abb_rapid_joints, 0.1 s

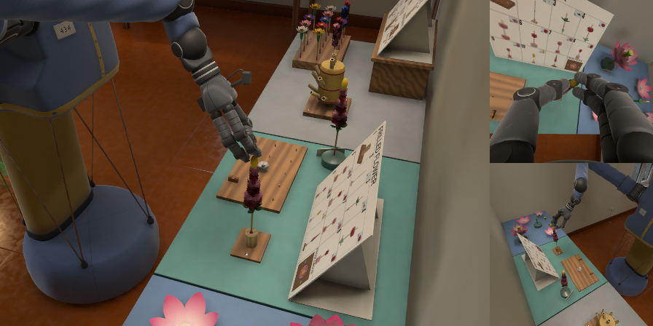R joints 129 43 -123 118 -68 -17 -125, 838 -287 307, 61 -14 -78, 17 -94 30, 6, tips 0 -15 177, 15 14 179, -15 13 178. Torso joints 570. Camera 1182 -1127 981, -31 72 -62, 92 40 1
MoveAbsJ [128.6,42.6,-123.5,117.6,-68.1,-17.2,-125.3], vmax, fine, tool0;
g_MoveTo 5.7;
Set_thumb [0.0,-14.5,176.7];
Set_index [15.2,14.3,178.9];
Set_middle [-15.2,13.0,178.2];
Set_torso [570.0];

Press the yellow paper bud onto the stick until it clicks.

g_MoveTo 5.3;
Set_thumb [0.0,-14.7,176.2];
Set_index [15.2,13.5,177.9];
Set_middle [-15.2,12.9,178.0];
